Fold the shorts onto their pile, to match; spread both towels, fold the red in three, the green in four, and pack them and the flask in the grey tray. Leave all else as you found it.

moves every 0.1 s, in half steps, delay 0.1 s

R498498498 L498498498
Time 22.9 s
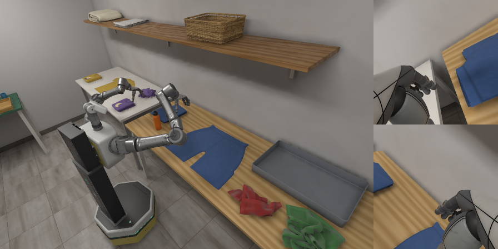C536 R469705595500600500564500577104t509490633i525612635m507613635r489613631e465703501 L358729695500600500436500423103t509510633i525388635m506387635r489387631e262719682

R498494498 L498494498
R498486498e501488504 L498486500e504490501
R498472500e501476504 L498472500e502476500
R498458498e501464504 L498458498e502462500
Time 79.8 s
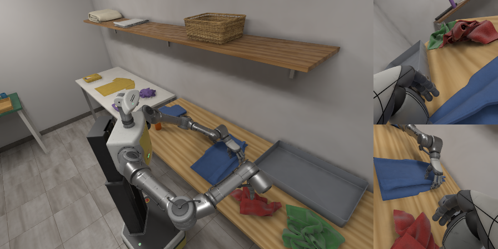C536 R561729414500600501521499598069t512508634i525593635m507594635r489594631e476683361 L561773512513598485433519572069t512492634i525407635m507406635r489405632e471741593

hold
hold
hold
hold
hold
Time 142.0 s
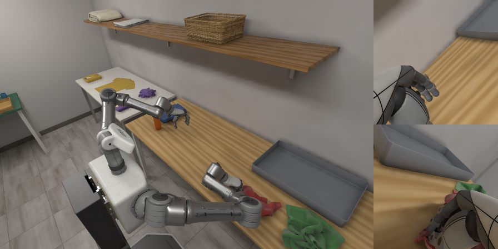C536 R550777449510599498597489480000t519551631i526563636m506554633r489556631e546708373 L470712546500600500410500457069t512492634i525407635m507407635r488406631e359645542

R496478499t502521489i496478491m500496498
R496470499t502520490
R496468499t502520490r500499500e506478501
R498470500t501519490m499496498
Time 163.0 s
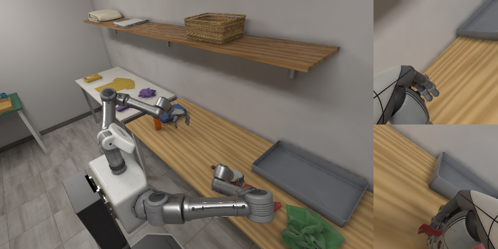C536 R548763453502600502586497551004t518545632i525564635m507566635r488561632e549678361 L471712546500600500410500457069t512492634i525407635m507407635r488406631e359645542

R500462500497500504500t502524488
R500468500t502524488
R500478498498500502500t502524488
R500488498t502524488
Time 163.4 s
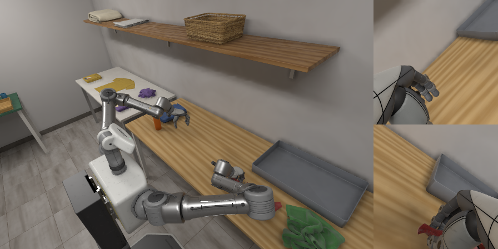C536 R548757453500600500586500551004t518544632i525564635m507566635r488562632e549671360 L470712546500600500410500457069t512492634i525407635m507407635r488406631e359645542

Rt502524488
R498498498t502524488
Rt502524488
Rt502524488
R498496498t502524488
R498480498502498498500t502524488 L494498501498500498500
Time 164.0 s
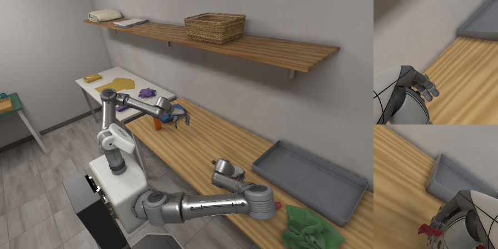C536 R548756453500600500586500551004t518544632i525564635m507566635r488562632e549670360 L471712546500600500410500457069t512492634i525407635m507407635r488406631e359645542

R498460498505496495500t502524488 L489498502495498495500
R496436499506494491500t502524488 L485496506491498492500
R494418501506494489500t502524488e493458483 L482496509487498490500
R496410501508492489500t502524488e489452480 L480496513487498490500
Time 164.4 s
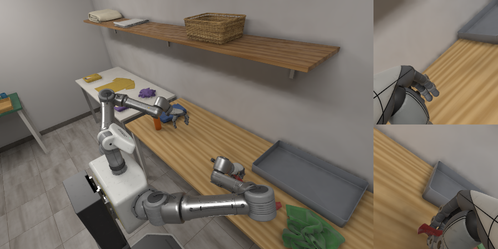C536 R548747453504600503584495554004t518545632i525564635m507566635r488562632e548667357 L469712546504600495410501456069t512492634i525407635m507407635r488406631e356646542

R495410503508492489500t502524489e489458478 L482498513487498490500
R495412503508492489500t502524489e489464478 L484496512485498490500
R495414503508492489500t502524489e487464482 L484498512486498488500
R495414505508492489500t502524489e486464484 L484496512488496488500
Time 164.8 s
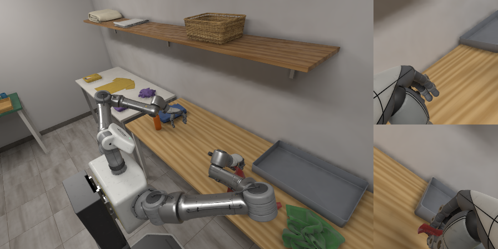C536 R548729454512599509581485557004t518545632i525564635m507566635r488561632e546658352 L466712549512598485411504455069t512492634i525407635m507407635r488406631e350648540

R493414507508492489500t502524489e486464486 L482496511487496490500
R492416509508492487500t502524489e487466490 L484496512487498490500
R493418507508492487500t502524489 L486498512487498490500
R494420509510492489500t502523489 L488498512487498490500
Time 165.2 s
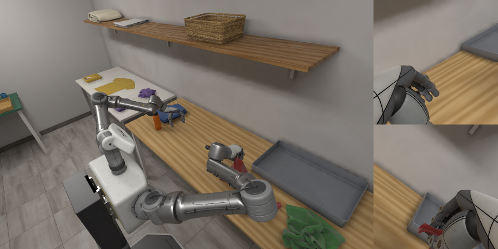C536 R547711456519597515576475561004t518546632i525565635m507566635r488561632e543651348 L463711552519595477412507453069t512492634i525407635m507407635r488406631e344649539

R492420509510492489500t502523489i497482493r500498499 L488496512485496490500
R490422513510492489500t502523489 L486498512485496490500
R487420516510494487500t502523489 L486498514487498490500
R484420522510494489500t502523489e491472509 L488498514487498490500
